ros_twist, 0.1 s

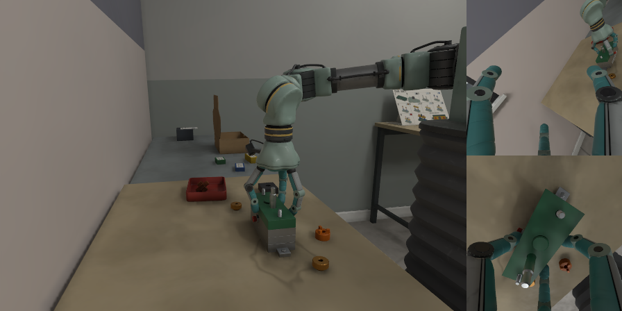R 508 -153 68, 1 0 -100, -100 3 -1, 68, tips 0 -48 147, 32 20 146, -34 20 146. L 416 309 325, 79 -61 -11, -61 -76 -21, 142, tips 0 82 147, 71 -41 147, -71 -41 147. Base. Camera 725 466 337, -18 -96 -23, -98 19 -2

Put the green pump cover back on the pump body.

right_twist: {linear: {x: 0.002, y: 0.003, z: -0.006}, angular: {x: -0.02, y: 0.04, z: 0.00}}
right_gripper: {position: 0.053}
right_thumb: {thumb_x: 0.000, thumb_y: -0.053, thumb_z: 0.007}
right_index: {index_x: 0.013, index_y: 0.044, index_z: 0.008}
right_middle: {middle_x: -0.001, middle_y: 0.035, middle_z: 0.002}
left_twist: {linear: {x: 0.000, y: 0.000, z: 0.000}, angular: {x: 0.00, y: 0.00, z: 0.00}}
left_gripper: {position: 0.142}
left_thumb: {thumb_x: 0.000, thumb_y: 0.000, thumb_z: 0.000}
left_index: {index_x: 0.000, index_y: 0.000, index_z: 0.000}
left_middle: {middle_x: 0.000, middle_y: 0.000, middle_z: 0.000}
cmd_vel: {linear: {x: 0.000, y: 0.000}, angular: {z: 0.00}}
